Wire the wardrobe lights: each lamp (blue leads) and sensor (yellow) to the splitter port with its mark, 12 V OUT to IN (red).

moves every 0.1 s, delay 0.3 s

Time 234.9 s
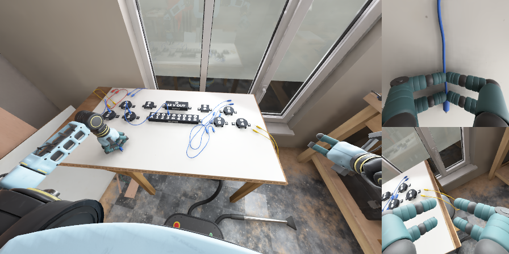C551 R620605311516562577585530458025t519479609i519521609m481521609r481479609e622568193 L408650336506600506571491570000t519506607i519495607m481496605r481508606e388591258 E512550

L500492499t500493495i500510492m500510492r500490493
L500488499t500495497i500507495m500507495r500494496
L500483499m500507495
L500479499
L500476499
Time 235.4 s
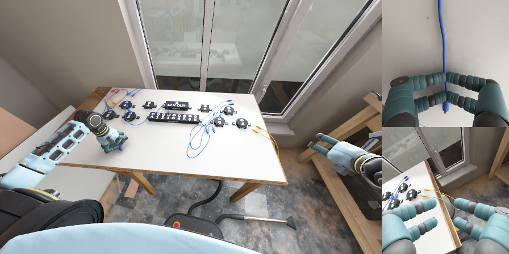C551 R620604311516562577585530458025t519479609i519521609m481521609r481479609e622568193 L408648336506600506571491570000t519506607i519495607m481496607r481508607e388591258 E512550

L500480499r500493495
L500488499
hold
hold
hold
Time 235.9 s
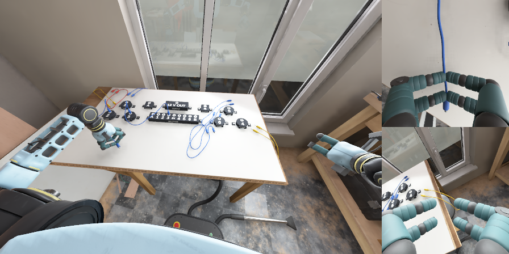C551 R620604311516562577585530458025t519479609i519521609m481521609r481479609e622568193 L408640336506600506571491570000t519506608i519495608m481495607r481508607e386588258 E512550

L502489501505503499500
L504477504511507499500
L507463507519511499500
L510455509523514499500t500494496i500509494m500508494r500492495
L516456514526516500500t500492495i500511492m500510492r500490493e503508482
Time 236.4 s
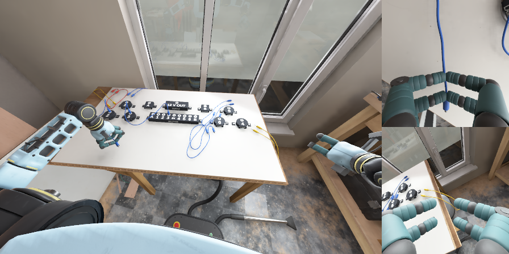C551 R620604310516562577585530458025t519479609i519521609m481521609r481479609e622568192 L409635336507599511573487567000t519506608i519495608m481495607r481508607e386588256 E512550

L521462520527517501500t500491493i500512489m500512490r500488490e504508488
L529474528528516502500t500490492i500514487m500514488r500486489e505509494
L534483532529515503500t500489490i500516485m500515486r500485486e506510498
L539489535530515504500t500488489i500517483m500517484r500483485
L540491535530514506500
